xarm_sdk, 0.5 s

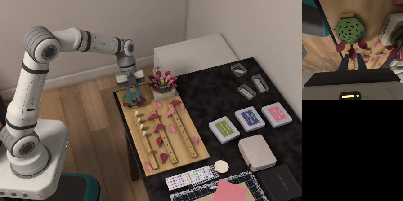R 462 256 72, 20 -46 -87, 92 40 1, 26. Base. Camera 642 -741 1258, -7 64 -76, 100 9 -2
arm.set_servo_cartesian([461.7, 256.0, 72.4, 179.4, 29.9, 113.0])
arm.set_gripper_position(198)
base.move(0.0, 0.0, 0.0)

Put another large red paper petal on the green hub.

arm.set_servo_cartesian([460.8, 256.7, 65.5, 179.8, 29.9, 113.6])
arm.set_gripper_position(178)
base.move(-0.3, 0.0, 0.0)
